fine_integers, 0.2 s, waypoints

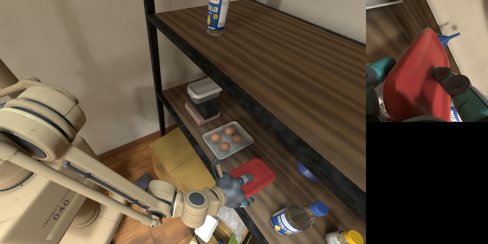R 785 187 103, 67 67 -31, 72 -50 48, 64, tips 0 -55 120, 18 10 123, -45 26 123. Camera 628 -85 680, -16 62 -77, 96 28 3
78496,18692,10326,-19284,-14837,-17423,6373,0,-5463,12034,1775,1025,12312,-4475,2584,12318

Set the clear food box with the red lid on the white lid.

74962,18018,13974,-19254,-14836,-17444,4891,0,-4863,11734,1130,656,11958,-2981,1687,12029
